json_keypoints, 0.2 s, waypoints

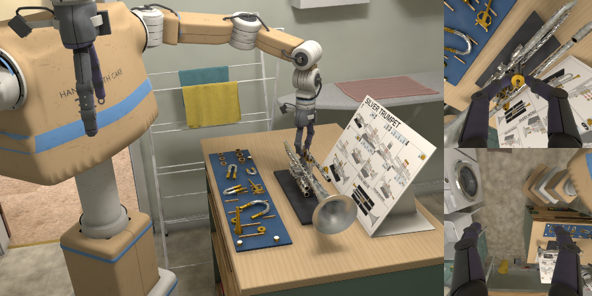R 297 -258 569, 0 0 -100, -57 82 0, 126, tips 0 -74 146, 0 74 147. L 417 493 156, -1 0 -100, 18 98 0, 20, tips 0 19 146, 0 -18 147. Base. Camera 728 -716 784, -40 80 -44, 91 42 -6
{"right": {"points": [296.9, -258.6, 688.6, 338.3, -318.5, 568.5, 255.4, -198.2, 568.8], "thumb": [0.0, -74.4, 146.1], "index": [0.0, 73.6, 146.7]}, "left": {"points": [418.1, 493.4, 275.9, 421.0, 513.3, 155.9, 413.7, 473.7, 155.9], "thumb": [0.0, 18.8, 146.2], "index": [0.0, -18.1, 146.5]}, "base": [0.0, 0.0, 0.000]}

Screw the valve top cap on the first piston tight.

{"right": {"points": [296.8, -258.7, 688.6, 338.2, -318.4, 568.4, 255.3, -198.1, 568.9]}, "left": {"points": [418.4, 492.9, 275.9, 423.6, 502.5, 155.9, 411.6, 483.7, 155.9], "thumb": [0.0, 5.8, 140.2], "index": [0.0, 1.9, 137.5]}, "base": [0.1, -0.1, 0.000]}
